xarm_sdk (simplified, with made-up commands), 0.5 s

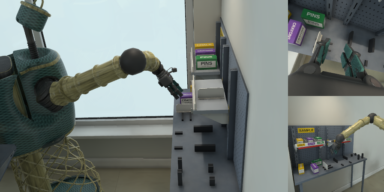R 773 -260 965, 49 -30 -82, -50 -86 1, 44. Base. Camera -29 -1779 1898, 32 82 -48, 91 -40 -9
arm.set_servo_cartesian([773.5, -260.1, 964.9, 179.1, -35.2, -29.6])
arm.set_gripper_position(334)
base.move(0.0, 0.0, 0.0)

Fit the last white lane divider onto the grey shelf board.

arm.set_servo_cartesian([810.9, -186.9, 884.1, 179.2, -35.1, -29.7])
